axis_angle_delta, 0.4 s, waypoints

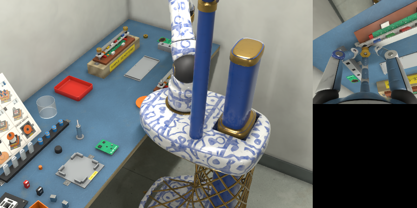R 277 -449 80, 0 1 -100, 82 57 0, 21, tips 0 -18 147, 17 10 147, -15 10 146. Base. Camera -479 1219 1275, 37 -67 -64, -87 -48 0

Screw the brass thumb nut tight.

position: 0.0 0.0 0.0; rotation: 0.00 0.01 -1.00 52.6; gripper: 0.6; thumb: 0.0 1.1 -0.5; index: -1.6 -0.8 -0.8; middle: 1.3 -0.8 -0.7
base: 0.0 0.0 0.0
